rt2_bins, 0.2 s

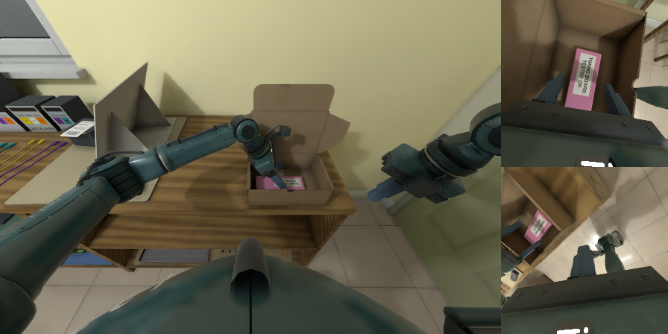R 337 -287 942, 15 27 -95, -48 -82 -31, 0. L 476 -98 856, -1 -55 -83, -100 1 0, 72. Base. Head 0 45. Camera 111 0 1260, 71 0 -71, 0 -100 0

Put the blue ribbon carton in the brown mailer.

0 128 128 128 128 128 128 255 124 138 161 128 128 128 87 128 128 128 128 128
